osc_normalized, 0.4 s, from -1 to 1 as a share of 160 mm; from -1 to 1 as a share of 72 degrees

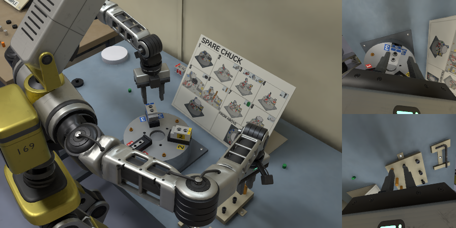R 421 -401 103, 1 0 -100, -100 -1 -1, 26. L 384 29 160, 0 -1 -100, 96 -29 1, 48. Base. Camera -145 -853 1032, 41 61 -68, 82 -57 -1

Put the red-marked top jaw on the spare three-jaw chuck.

[0.000, 0.000, 0.000, 0.000, 0.000, 0.000, 0.53, 0.501, 0.382, 0.010, -0.075, 0.007, 0.357, -0.52, 0.000, 0.000, 0.000]
